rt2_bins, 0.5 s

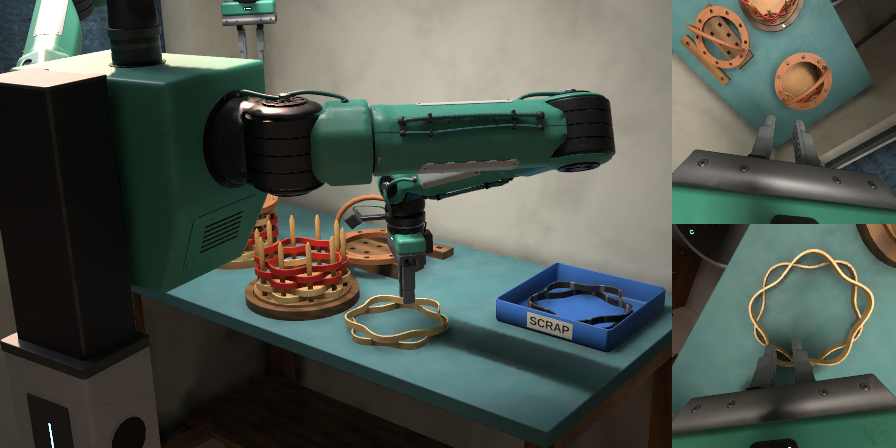R 432 -217 86, 0 0 -100, 74 67 -1, 20. L 653 288 442, 0 -1 -100, -55 83 -1, 24. Base. Camera -890 -1016 746, 77 55 -32, 57 -82 -4

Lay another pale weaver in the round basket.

0 125 98 109 128 128 129 208 128 127 128 128 128 128 200 128 128 128
